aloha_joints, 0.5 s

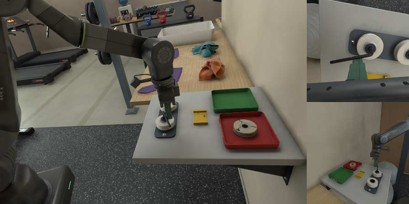R joints -18 38 80 0 62 24, 578 97 81, 0 0 -100, 12 99 0, 0. Torso joints 431. Camera 495 -420 467, 7 85 -52, 96 -19 -19
[-0.308, 0.669, 1.391, 0.005, 1.080, 0.422, 0.00, 0.431]

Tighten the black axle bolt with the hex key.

[-0.448, 0.626, 1.470, 0.005, 1.043, 0.297, 0.00, 0.431]
